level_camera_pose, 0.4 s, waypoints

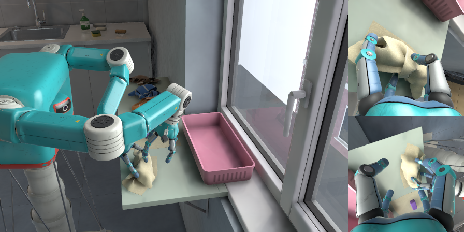R -58 615 912, -31 95 3, -60 -22 77, 93, tips 0 -53 123, 53 0 123, 0 53 123, -53 0 123. L -133 727 993, 66 75 -7, 75 -66 -9, 26, tips 0 22 123, 75 0 122, 0 -17 126, -75 0 122. Base. Camera 768, 0 47 88, 100 1 0
R486654478469595503440478577093t500500500i500500500m500500500r500500500 L467682498566575493575434491026t500500500i500500500m500500500r500500500 B500500500

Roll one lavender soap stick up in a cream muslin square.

R483650460494600500437496577093i501500500 L467682498566575493575434491012t500480490i500500499m500532480r499500500
